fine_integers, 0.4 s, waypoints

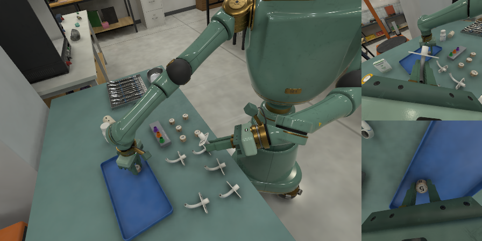R 516 -589 20, 0 -3 -100, 100 -6 0, 27. L 526 -291 218, 10 -94 -31, -91 4 -41, 10. Camera 879 -240 660, -69 -25 -68, -22 97 -13
51572,-58900,1999,22643,21427,-343,2716,52635,-29145,21752,12516,-17667,13625,977

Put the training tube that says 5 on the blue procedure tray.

51598,-58892,1996,22534,21490,-246,4216,52585,-29065,21754,12520,-17670,13638,24
